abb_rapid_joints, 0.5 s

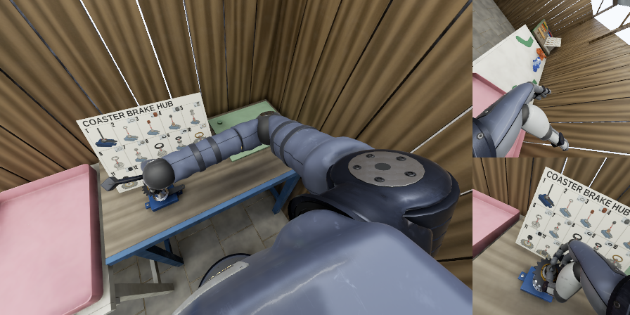R joints 59 22 -86 109 21 -82 104, 499 27 979, 7 29 -96, 98 -18 1, 8, tips 18 30 107, 18 62 109, 6 45 62, -10 43 56, -22 42 51. L joints 28 16 24 143 -5 -95 114, 476 444 1338, 100 1 7, -2 -92 40, 96, tips 15 12 123, 21 -106 124, 4 -106 125, -13 -107 122, -28 -104 102. Torso joints 816. Base. Head -36 55. Camera 108 -43 1517, 47 -34 -82, -59 -80 0
T_ROB_R: MoveAbsJ [59.2,22.1,-85.6,109.4,21.0,-82.1,103.9], vmax, fine, tool0;
T_ROB_R: g_MoveTo 7.9;
T_ROB_R: Set_thumb [18.2,30.3,106.9];
T_ROB_R: Set_index [17.7,61.6,109.0];
T_ROB_R: Set_middle [6.2,44.8,62.2];
T_ROB_R: Set_ring [-10.1,42.9,56.0];
T_ROB_R: Set_little [-21.9,42.0,50.9];
T_ROB_L: MoveAbsJ [27.9,15.9,24.5,142.7,-5.3,-95.3,113.6], vmax, fine, tool0;
T_ROB_L: g_MoveTo 96.0;
T_ROB_L: Set_thumb [15.0,12.0,123.1];
T_ROB_L: Set_index [21.1,-105.7,124.2];
T_ROB_L: Set_middle [4.0,-106.2,125.3];
T_ROB_L: Set_ring [-12.6,-106.9,121.5];
T_ROB_L: Set_little [-28.2,-104.4,102.2];
Set_torso [816.3];
Set_base [0.0,0.0,0.0];
Set_head [-36.4,54.6];

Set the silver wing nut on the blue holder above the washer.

T_ROB_R: MoveAbsJ [61.2,23.3,-84.3,111.9,23.6,-84.1,103.4], vmax, fine, tool0;
T_ROB_R: g_MoveTo 18.2;
T_ROB_R: Set_thumb [17.2,23.7,106.8];
T_ROB_R: Set_index [16.7,70.1,107.9];
T_ROB_R: Set_middle [6.2,43.8,68.3];
T_ROB_R: Set_ring [-10.1,41.9,59.0];
T_ROB_R: Set_little [-21.9,41.0,53.9];
T_ROB_L: MoveAbsJ [27.6,15.8,24.5,142.8,-5.4,-95.1,113.6], vmax, fine, tool0;
Set_torso [817.8];
Set_head [-36.3,54.6];
